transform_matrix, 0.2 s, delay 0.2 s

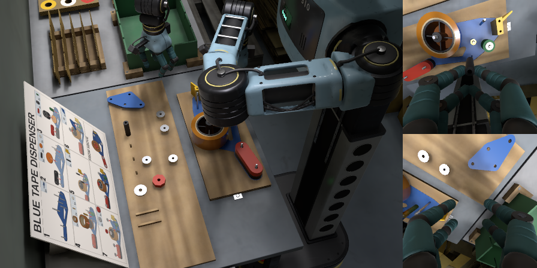R 404 -243 131, 0 0 -100, 54 -84 0, 43, tips 19 -29 131, 19 30 131, -19 29 131, -19 -29 131. L 224 -98 161, 1 0 -100, -26 -97 0, 8, tips 19 12 130, 19 -13 130, -19 -7 131, -19 4 130. Base. Camera 525 728 1063, -15 -59 -79, -97 26 -1
right matrix: 0.839 0.544 -0.001 0.404 0.544 -0.839 0.002 -0.243 0.000 -0.002 -1.000 0.131; gripper: 0.043; thumb: 0.019 -0.029 0.131; index: 0.019 0.030 0.131; middle: -0.019 0.029 0.131; ring: -0.019 -0.029 0.131
left matrix: 0.966 -0.257 0.008 0.224 -0.257 -0.966 -0.002 -0.098 0.009 0.000 -1.000 0.161; gripper: 0.008; thumb: 0.019 0.012 0.130; index: 0.019 -0.013 0.130; middle: -0.019 -0.007 0.131; ring: -0.019 0.004 0.130
base: 0.000 0.000 0.000

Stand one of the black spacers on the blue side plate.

right matrix: 0.838 0.545 -0.001 0.404 0.545 -0.838 0.001 -0.242 0.000 -0.001 -1.000 0.131; gripper: 0.042
left matrix: 0.966 -0.258 -0.001 0.208 -0.258 -0.966 -0.002 -0.100 0.000 0.002 -1.000 0.145; gripper: 0.000; thumb: 0.019 0.001 0.125; index: 0.019 0.004 0.122; middle: -0.019 0.011 0.121; ring: -0.019 -0.014 0.120
